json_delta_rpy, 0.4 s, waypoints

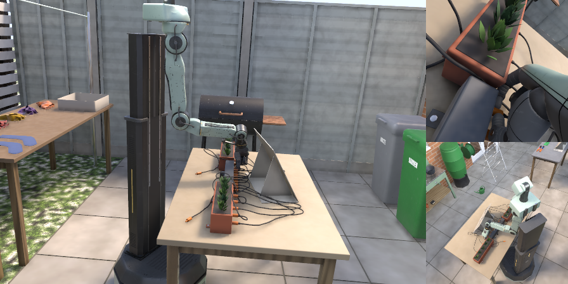R 358 276 27, 12 -20 -97, -29 93 -23, 0, tips 19 43 129, 30 68 131, 8 54 76, -13 51 68. Base. Camera 1223 -1510 803, -49 82 -30, 85 52 5

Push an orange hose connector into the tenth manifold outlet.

{"arm": {"position": {"x": -10.4, "y": -8.3, "z": -0.3}, "rotation": {"roll": 0.6, "pitch": -0.7, "yaw": -3.7}, "thumb": {"thumb_x": 6.4, "thumb_y": 22.9, "thumb_z": -14.0}, "index": {"index_x": -0.5, "index_y": -22.5, "index_z": -15.7}, "middle": {"middle_x": 0.0, "middle_y": 0.0, "middle_z": -0.9}, "ring": {"ring_x": 0.0, "ring_y": 1.1, "ring_z": -1.1}}}
